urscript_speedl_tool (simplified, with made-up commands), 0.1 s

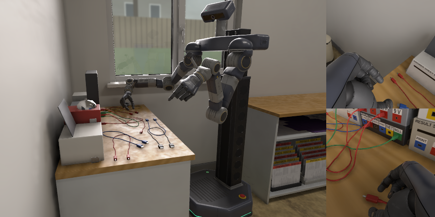R -236 372 1560, 44 79 -43, -69 0 -72, 18, tips 15 24 125, 15 70 125, 6 43 74, -10 40 66, -21 39 59. L 37 179 955, -72 68 14, 20 1 98, 19, tips 15 -23 124, 15 -71 125, 6 -43 74, -10 -40 66, -22 -39 59. Base. Camera 1175, 0 23 97, 100 0 0

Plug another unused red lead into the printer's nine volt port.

right: speedl(in_tool([-0.012, 0.031, 0.063, 0.00, -0.05, 0.00]), a=5)
right: rq_move(229)
right: set_thumb([0.000, 0.000, 0.000])
right: set_index([0.000, 0.000, 0.000])
right: set_middle([0.000, 0.000, 0.000])
right: set_ring([0.000, 0.000, 0.000])
right: set_little([0.000, 0.000, 0.000])
left: speedl(in_tool([0.000, 0.000, 0.000, 0.00, 0.00, 0.00]), a=5)
left: rq_move(204)
left: set_thumb([0.000, 0.000, 0.000])
left: set_index([0.000, 0.000, 0.000])
left: set_middle([0.000, 0.000, 0.000])
left: set_ring([0.000, 0.000, 0.000])
left: set_little([0.000, 0.000, 0.000])
set_base([0.000, 0.000, 0.00])
